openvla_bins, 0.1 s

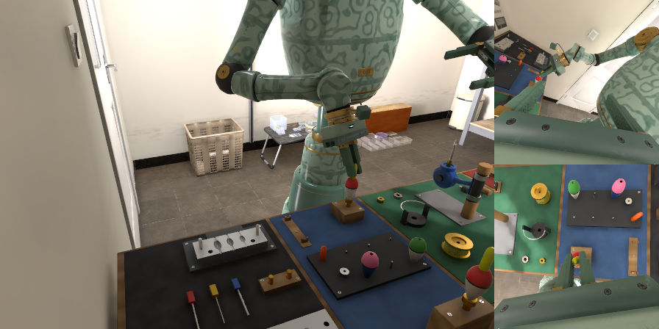R 260 14 780, 27 96 9, -82 28 -51, 11. L 527 -234 783, -98 21 7, -12 -79 61, 110. Base. Camera 1337, -1 -89 -47

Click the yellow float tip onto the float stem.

128 128 128 128 128 128 0 128 128 128 128 128 128 255 128 128 128
